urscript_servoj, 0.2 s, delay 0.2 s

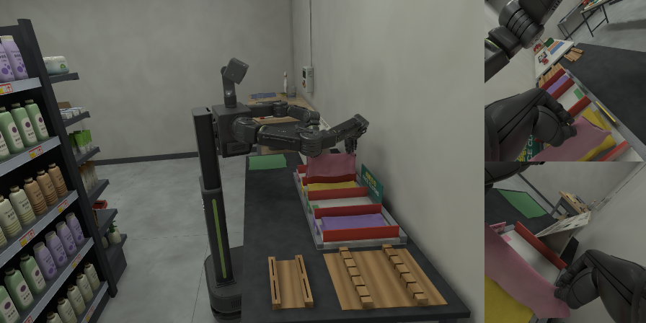R joints 80 46 -75 70 112 -72 -57, 602 -226 209, 0 3 -100, 24 97 3, 0, tips 13 26 104, 17 38 104, 3 36 104, -11 38 102, -23 40 92. L joints 88 0 -89 82 104 -56 -27, 419 -198 209, -1 0 -100, 24 97 0, 1, tips 14 -26 104, 18 -40 105, 3 -39 106, -11 -38 103, -24 -40 92. Torso joints 744. Base. Camera -199 -1550 782, 17 92 -37, 97 -22 -10
servoj([1.3951, 0.7969, -1.3008, 1.2204, 1.9565, -1.2592, -0.9906]) # right
rq_move(255) # right
set_thumb([0.013, 0.026, 0.104]) # right
set_index([0.017, 0.038, 0.104]) # right
set_middle([0.003, 0.036, 0.104]) # right
set_ring([-0.011, 0.038, 0.102]) # right
set_little([-0.023, 0.040, 0.092]) # right
servoj([1.5320, 0.0044, -1.5573, 1.4277, 1.8153, -0.9856, -0.4750]) # left
rq_move(252) # left
set_thumb([0.014, -0.026, 0.104]) # left
set_index([0.018, -0.040, 0.105]) # left
set_middle([0.003, -0.039, 0.106]) # left
set_ring([-0.011, -0.038, 0.103]) # left
set_little([-0.024, -0.040, 0.092]) # left
set_torso([0.744])
set_base([0.000, 0.000, 0.0000])

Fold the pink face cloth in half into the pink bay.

servoj([1.3936, 0.7911, -1.3003, 1.2033, 1.9595, -1.2631, -1.0013]) # right
set_thumb([0.017, 0.057, 0.089]) # right
set_index([0.016, 0.022, 0.095]) # right
set_middle([0.005, 0.030, 0.100]) # right
set_ring([-0.011, 0.039, 0.102]) # right
set_little([-0.023, 0.041, 0.092]) # right
servoj([1.5292, -0.0030, -1.5568, 1.4123, 1.8185, -0.9890, -0.4833]) # left
rq_move(255) # left
set_thumb([0.017, -0.058, 0.089]) # left
set_index([0.015, -0.022, 0.095]) # left
set_middle([0.004, -0.029, 0.100]) # left
set_ring([-0.011, -0.039, 0.103]) # left
set_little([-0.023, -0.040, 0.092]) # left
set_base([0.003, -0.003, 0.0000])
